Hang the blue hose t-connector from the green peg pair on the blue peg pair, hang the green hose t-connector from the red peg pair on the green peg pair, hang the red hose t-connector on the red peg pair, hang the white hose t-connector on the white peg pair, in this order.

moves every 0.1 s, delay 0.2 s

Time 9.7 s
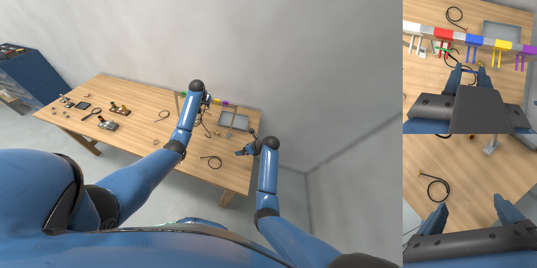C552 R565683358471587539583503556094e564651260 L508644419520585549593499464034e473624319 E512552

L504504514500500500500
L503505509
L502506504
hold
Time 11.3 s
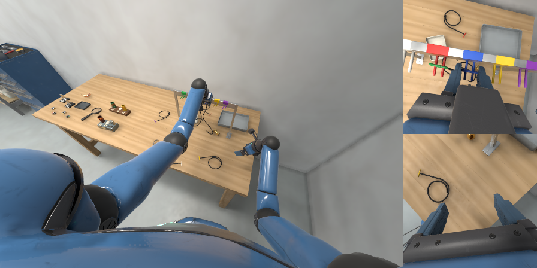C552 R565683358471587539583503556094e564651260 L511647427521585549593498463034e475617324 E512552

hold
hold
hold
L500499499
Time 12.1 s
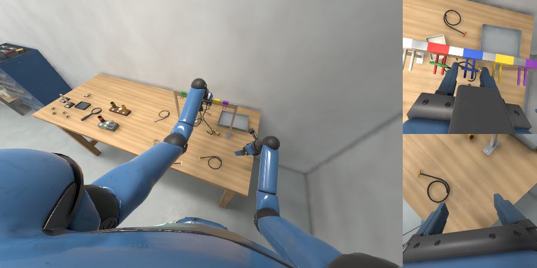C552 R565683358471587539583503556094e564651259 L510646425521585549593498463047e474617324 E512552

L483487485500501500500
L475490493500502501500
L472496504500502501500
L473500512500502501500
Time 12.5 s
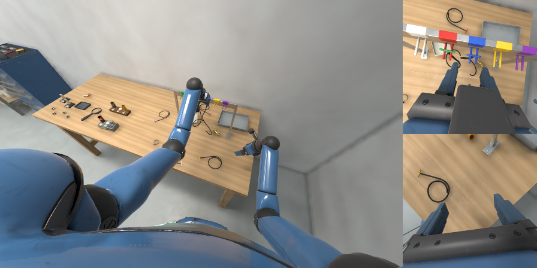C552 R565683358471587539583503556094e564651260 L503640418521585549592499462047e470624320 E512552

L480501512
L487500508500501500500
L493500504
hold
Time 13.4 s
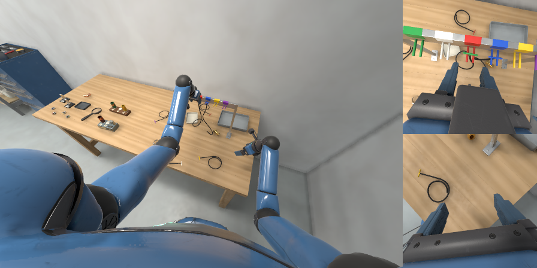C552 R565683358471587539583503556094e564651260 L493640423522585548592500460047e466622323 E512552

L506510515
L506510515500501500500
L506508513
L504507509
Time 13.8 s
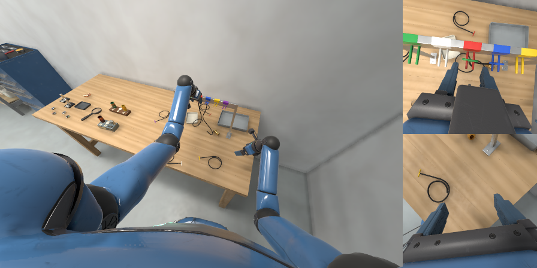C552 R565683358471587539583503556094e564651259 L495644428522585548591500458047e466619325 E512552

L502504505
hold
hold
L500500499500500500460
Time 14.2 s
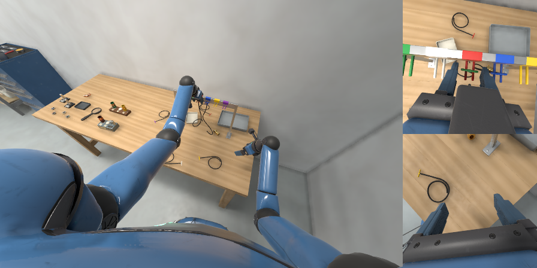C552 R565683358471587539583503556094e564651259 L497647432523585548591500457047e467614328 E512552

L500500500500500500460
L500500500500500500460
hold
hold
L500499500500500500490
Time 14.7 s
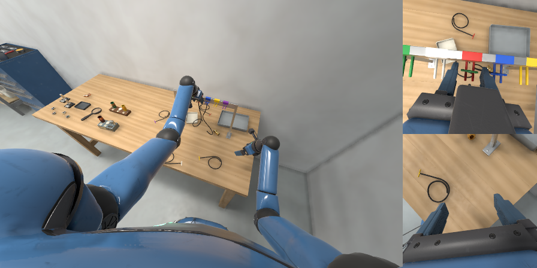C552 R565683358471587539583503556094e564651259 L497647432523585548591500457046e467614328 E512552

L500499500500500500490
L500499500500500500490
hold
hold
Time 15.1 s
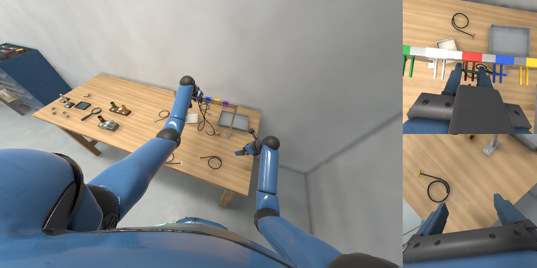C552 R565683358471587539583503556094e564651260 L497647432523585548591500457034e467614328 E512552

hold
hold
hold
L499493497
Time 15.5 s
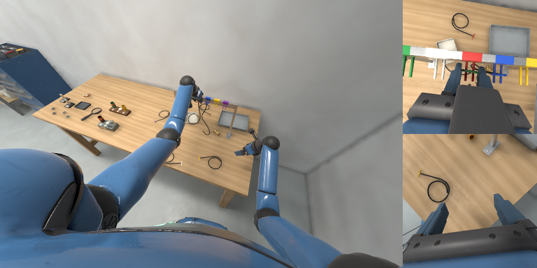C552 R565683358471587539583503556094e564651259 L497647432523585548591500457034e467614328 E512552

L497487492
L492488481
L486493470
L478496465
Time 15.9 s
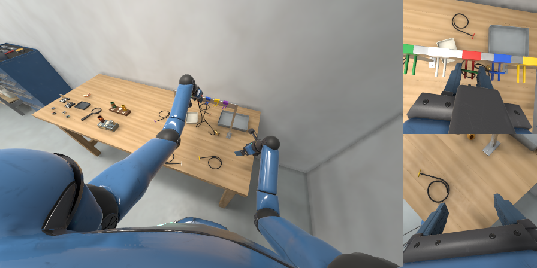C552 R565683358471587539583503556094e564651259 L496644431523585548591500458034e467615327 E512552

L470497467500499500500
L461498481500497500500
L456499497499496500500
L457500512499496500500
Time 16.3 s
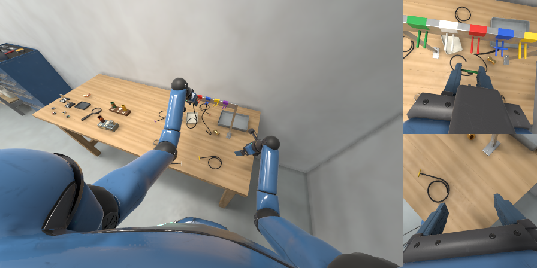C552 R565683358471587539583503556094e564651260 L487642417522584549591500458034e462628318 E512552

L462501521500496501500
L472501526
L484501527500498500500
L493500522
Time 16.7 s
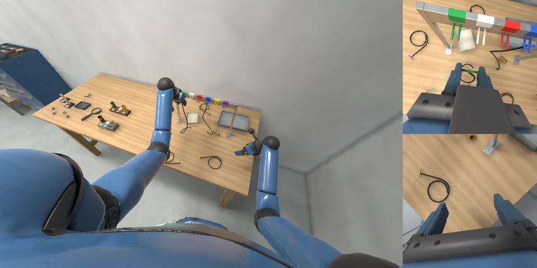C552 R565683358471587539583503556094e564651259 L469642421519585549593500464034e455627320 E512552

L498500515
L500500508
hold
hold
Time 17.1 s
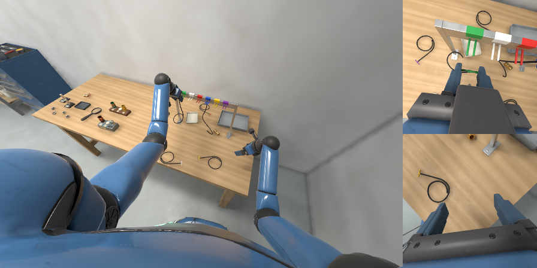C552 R565683358471587539583503556094e564651259 L464642431519585549594500465034e452619326 E512552

hold
hold
hold
hold
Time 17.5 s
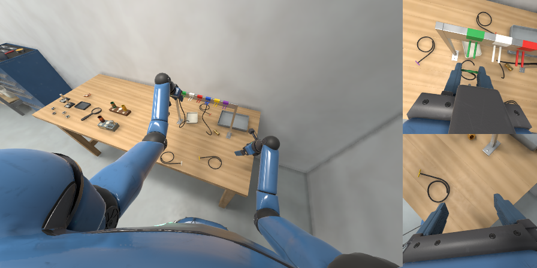C552 R565683358471587539583503556094e564651259 L465642431519585550594500465034e453619326 E512552

hold
hold
hold
hold
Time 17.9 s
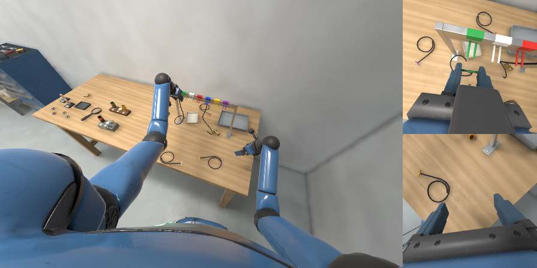C552 R565683358471587539583503556094e564651259 L465642431518585549594500465034e453619326 E512552

hold
hold
hold
hold
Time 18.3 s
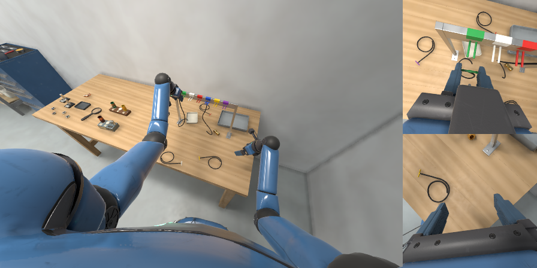C552 R565683358471587539583503556094e564651259 L465642431519585549594500465034e453619326 E512552

hold
hold
hold
hold
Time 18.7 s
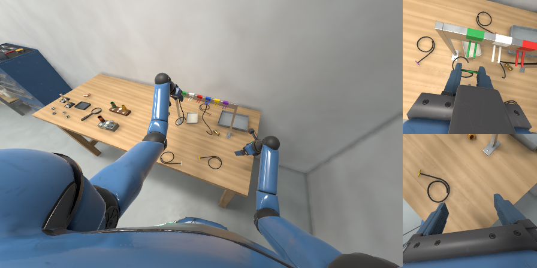C552 R565683358471587539583503556094e564651259 L465642431519585549594500465034e453619326 E512552

hold
hold
hold
hold
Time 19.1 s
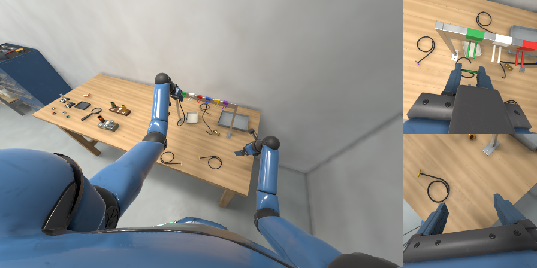C552 R565683358471587539583503556094e564651259 L465642431519585549594500465034e453619326 E512552

hold
L500500501
L502501507501502501500
L505502513501503501500
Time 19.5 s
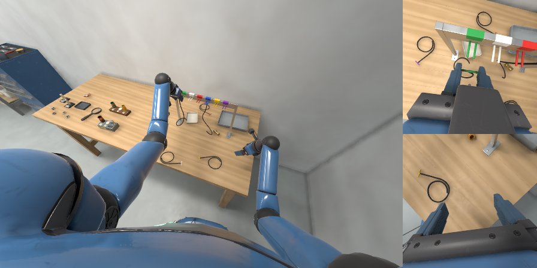C552 R565683358471587539583503556094e564651259 L465642431519585549594500465034e453619326 E512552

L506503516500502501500
L506503517
L506504516501501500500
L506504514
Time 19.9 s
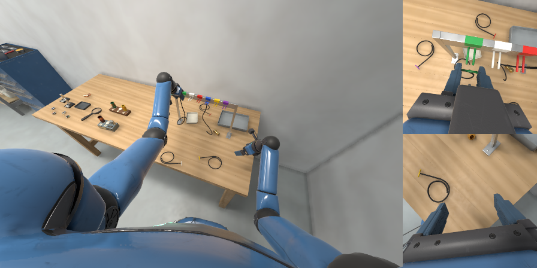C552 R565683358471587539583503556094e564651260 L466643436519585549593501462034e453614330 E512552

L503505509
L501505504
L500503501
L500501500
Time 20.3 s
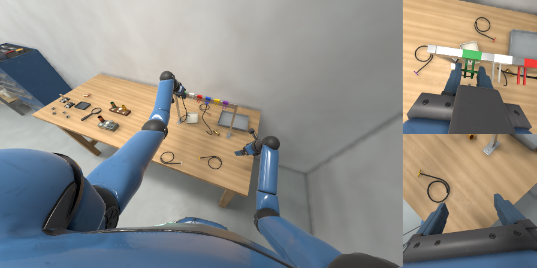C552 R565683358471587539583503556094e564651259 L469646442519585549592501462034e454607334 E512552

hold
hold
hold
hold
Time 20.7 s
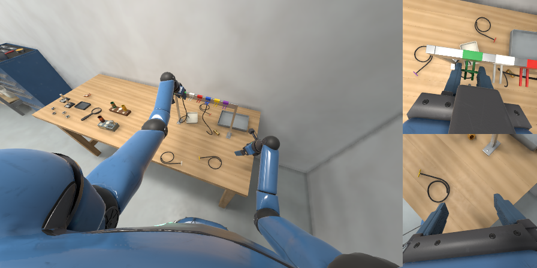C552 R565683358471587539583503556094e564651259 L469647442519585550592501462034e454607334 E512552

hold
hold
hold
hold
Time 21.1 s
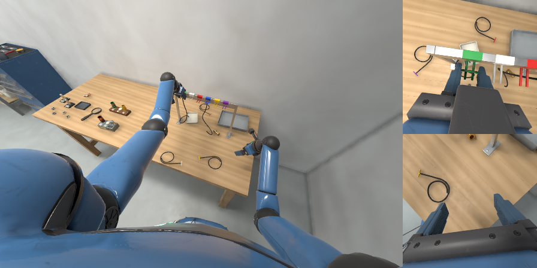C552 R565683358471587539583503556094e564651259 L469647442519585550592501462034e454607334 E512552

hold
hold
hold
hold
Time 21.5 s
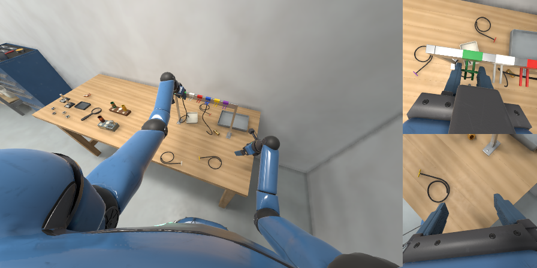C552 R565683358471587539583503556094e564651259 L469647442519585550592501462034e454607334 E512552

hold
hold
hold
hold
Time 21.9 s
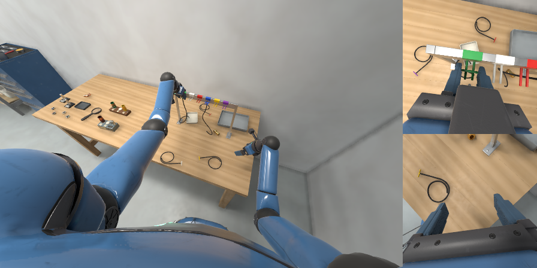C552 R565683358471587539583503556094e564651259 L469647442519585550592501462034e454607334 E512552

hold
L500499499500500500513
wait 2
L500500500
hold
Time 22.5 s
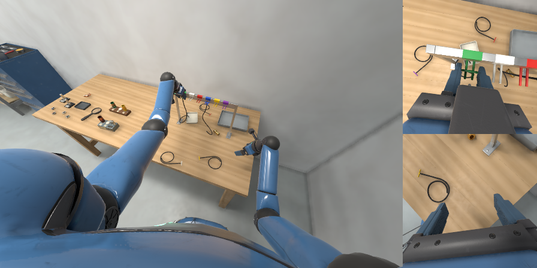C552 R565683358471587539583503556094e564651259 L469647442519585550592501462034e454607334 E512552

hold
R502500499500500499460 L499498498
R509499495501498497460 L497494492
R519499491502496495460 L494490485
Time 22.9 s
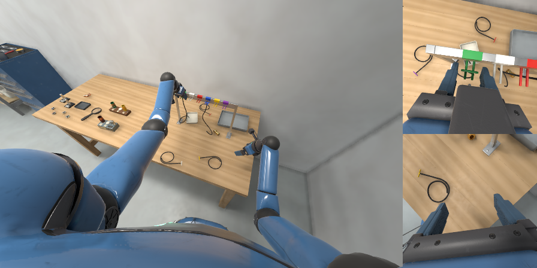C552 R565683358471587539583503556094e564651259 L469647442519585550592501462047e454607334 E512552

R531498485502495492500 L492487477
R541497481502493488460 L491487472500500501500
R546497478503491486471 L492493464500499502500
R548498476502491486500 L492501457500499503500
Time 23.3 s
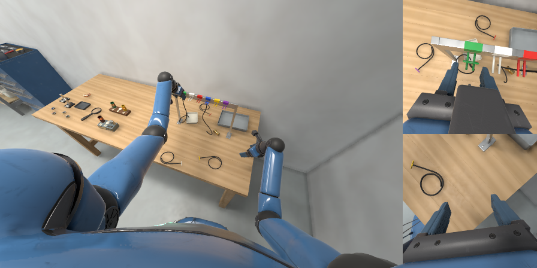C552 R575682353477589540579493561069e566652256 L466642434519585550592502462047e453617327 E512552

R549498474501491486500 L493509453500499503500
R548497472501490485500 L494513451500499504500
R547497470500489485500 L494516450500499505500
R546497468499489485500 L494516449501499505500
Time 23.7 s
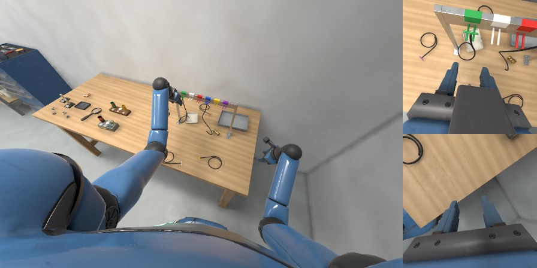C552 R594681344489591540568477570047e568653252 L463643418515585551593505463047e452629318 E512552

R544497467498489485500 L494515449501499505500
R542497465498489485500 L494515451500499504500
R541497463497489485500 L494514456500499504500
R539497461495489486500 L495512462500499504500
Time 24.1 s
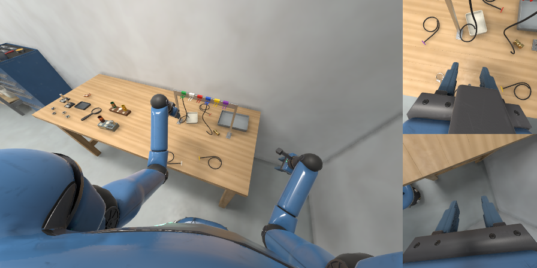C552 R614680330503592539548464580047e569654246 L460649396508585553593513465047e453644299 E512552

R536497460494489486500 L497509472500499503500
R535498459494489486500 L498506482
R533497458493489487500 L499503492
R530497456492489488500 L499501498
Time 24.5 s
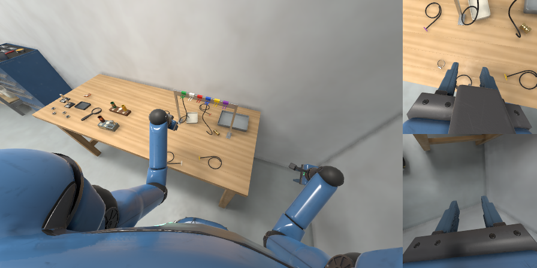C552 R631679313516592536526461589047e569655241 L458654380503585553593518467047e453651284 E512552

R528497455492488488500
R527497453491488488500
R525496451490489489500
R522497451489489490500
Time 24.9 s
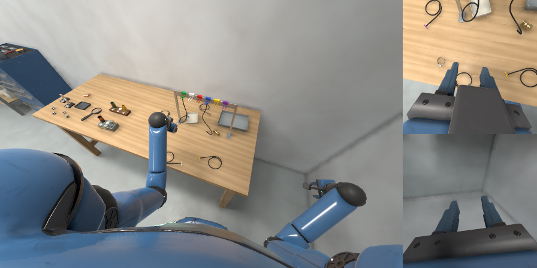C552 R647677291529591529499470595047e567656235 L457655378503585553592518467047e453652282 E512552

R521497450488489490500
R519497450488490490500
R516497453489491492500
R512497459490492494500
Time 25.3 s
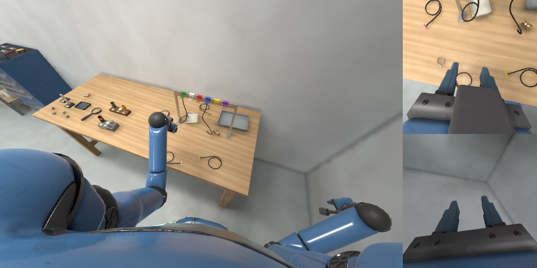C552 R655676272537590522481485597047e566656233 L457655378503585553592518467047e453652282 E512552

R509498469492494495500
R506499481495496497500
R503499491
R501499498499500499500
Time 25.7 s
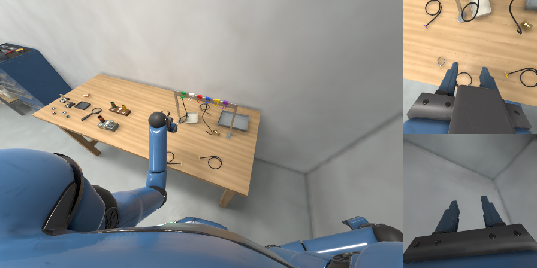C552 R661675254544589514468501595047e564656231 L457655378503585553593518467047e453652282 E512552

hold
hold
E497500
E480499
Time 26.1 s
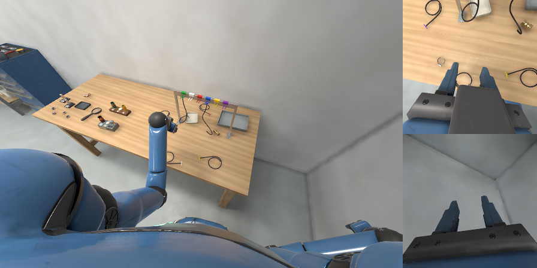C552 R662675252545588513467503594047e564656231 L457655378503585553593518467047e453652282 E512552

E451498
E417497
E389496
E373495
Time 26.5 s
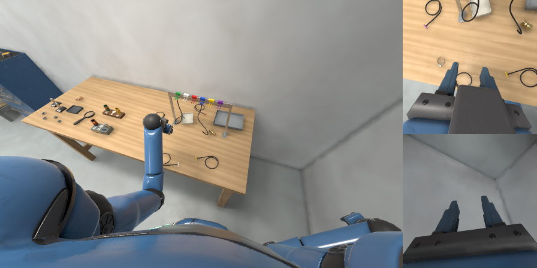C552 R659675264544588516460503592047e563656236 L446655374498585553595518474047e449652278 E508552

E373495
E388495
E416497
hold
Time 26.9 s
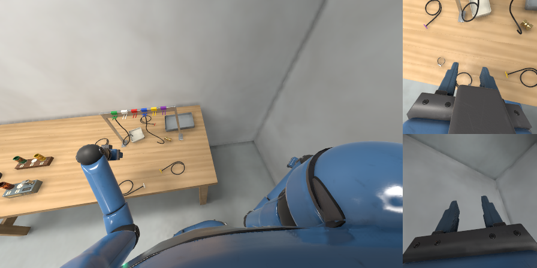C551 R615676344528588538417503555047e550657268 L376655320470585544594518530047e431652241 E475551

hold
hold
hold
hold
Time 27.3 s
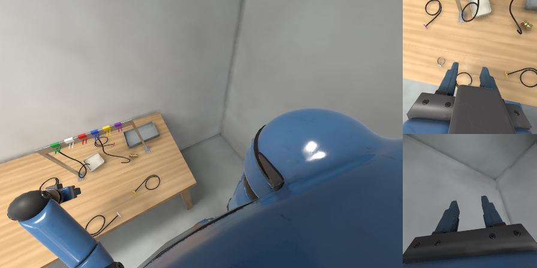C550 R586676367519588543406503535047e540657278 L359656290461585536585518550047e430652225 E462550

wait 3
B500498503
B499495506
B498492510
B498489514
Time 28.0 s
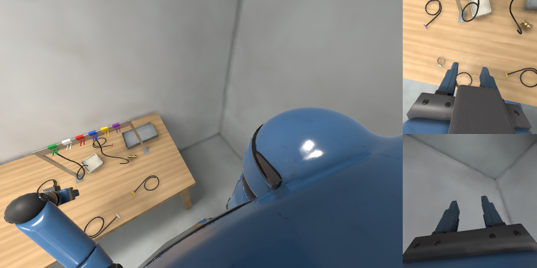C550 R586676367519588543406503535047e540657278 L359656289461585536585518550047e430652225 E462550

B497486518
B496483522
B496480526
B496478529
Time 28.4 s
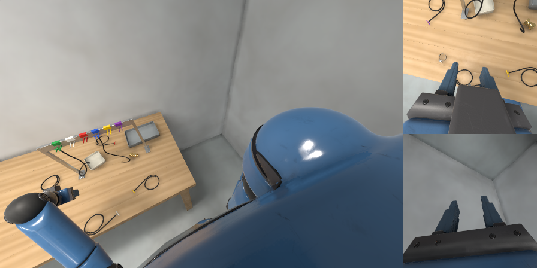C550 R586676367519588543406503535047e540657278 L359656289461585536585518550047e430652225 E462550

B496475532
B495472536
B495469540
B494467543
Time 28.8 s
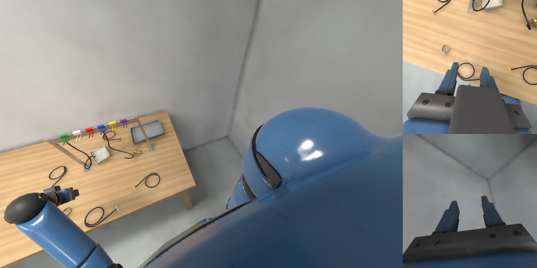C550 R586676367519588543406503535047e540657278 L359656289461585536585518550047e430652225 E462550

B494465545
B494463549
B494460552
B493458554
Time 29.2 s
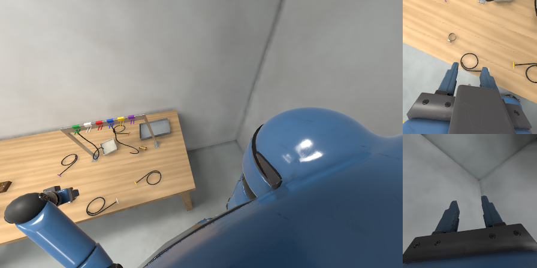C550 R586676367519588543406503535047e540657278 L359656289461585536585518550047e430652225 E462550

B493456556
B493454559
B493453561
B492451563
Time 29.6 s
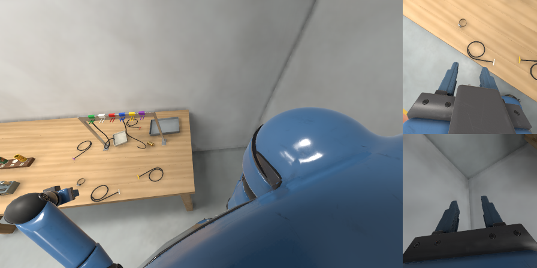C550 R586676367519588543406503535047e540657278 L359656289461585536585518550047e430652225 E462550

B492450565
B492449567
B493448568
B492446569
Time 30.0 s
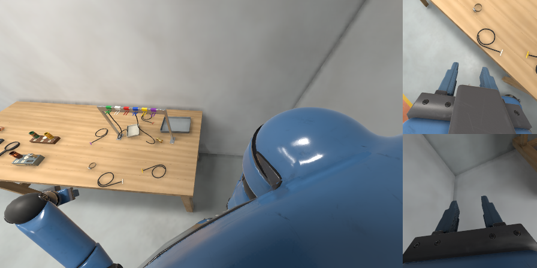C550 R586676367519588543406503535047e540657278 L359656289461585536585518550047e430652225 E462550

B492446569
B492445570
B492445571
B492445572
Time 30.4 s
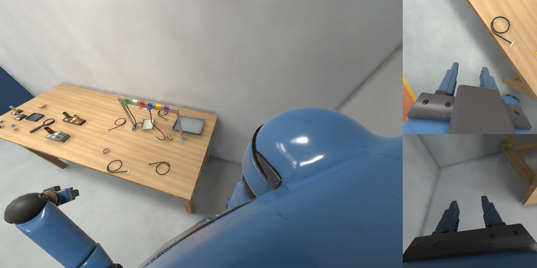C550 R586676367519588543406503535047e540657278 L359656289461585536585518550047e430652225 E462550

B492445572
B492444572
B492445571
B492445570
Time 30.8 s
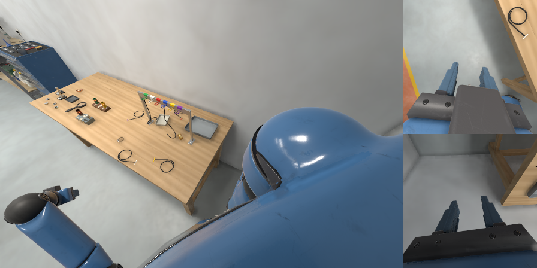C550 R586676367519588543406503535047e540657278 L359656289461585536585518550047e430653225 E462550

B492446570
B492447568
B492448567
B492449566
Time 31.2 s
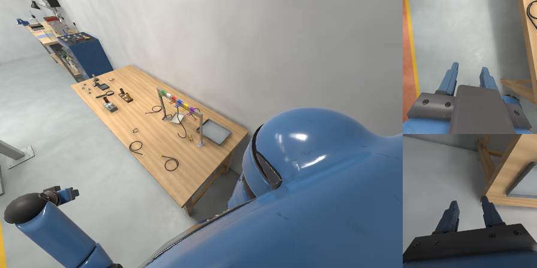C550 R585676367519588543406503535047e539657278 L359655289461585536585518550047e429652225 E462550

B493450565
B493452563
B493453560
B492455558
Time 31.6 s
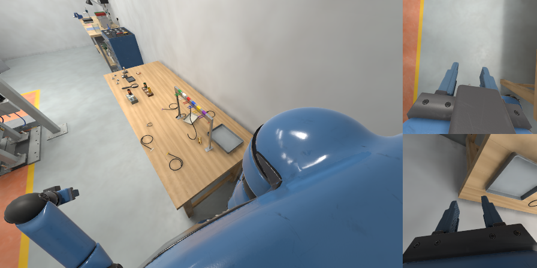C550 R586676367519588543406503535047e540657278 L359656289461585536585518550047e430653225 E462550

B493456557
L500500500 B493459554
B494461551
B494463548
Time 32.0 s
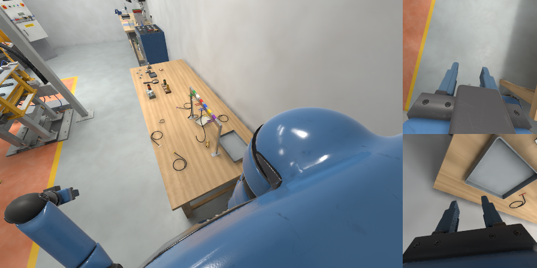C550 R586676367519588543406503535047e540657280 L359655289461585536585518550047e431652224 E462550

B494465545
B494468542
B495470538
B495473535
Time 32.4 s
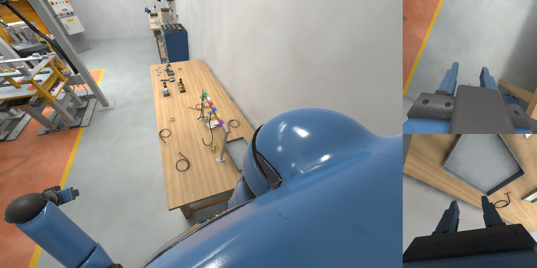C550 R586676367519588543406503535047e540657279 L359656289461585536585518550047e431652224 E462550

B495475532
B496478529
B497481525
B497484521
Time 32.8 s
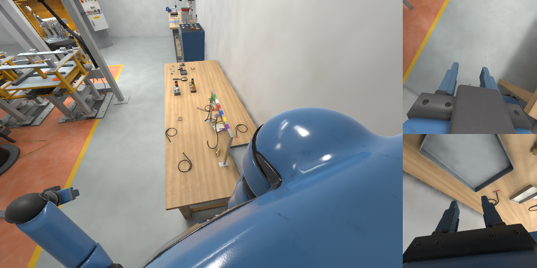C550 R586676367519588543406503535047e539657278 L359656289461585536585518550047e429652225 E462550

B497487517
B498490513
B498493509
B499496505
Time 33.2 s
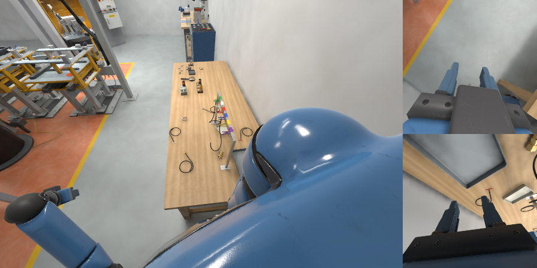C550 R586676367519588543406503535047e540657277 L359656289461585536585518550047e430652224 E462550

hold
hold
R499503507500499500500
R499507516
